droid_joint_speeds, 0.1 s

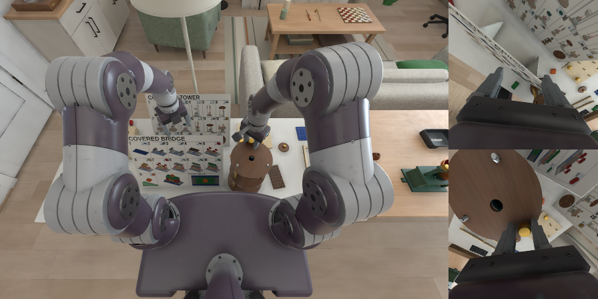R joints -15 8 33 110 -1 29 55, 367 -108 1005, 1 0 -100, 64 77 0, 34. L joints -1 2 46 88 0 44 -148, 417 184 1036, -1 0 -100, 53 -85 0, 80. Torso joints 769. Base. Head 0 62. Camera 6 0 1626, 47 0 -88, 0 -100 0

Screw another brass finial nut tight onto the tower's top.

[0.03, -0.15, -0.09, 0.06, 0.01, 0.17, -0.03, 0.64, -0.01, -0.01, 0.00, 0.01, 0.00, 0.00, 0.01, 0.15, 0.000, 0.000, 0.000, 0.00, 0.00, 0.00]
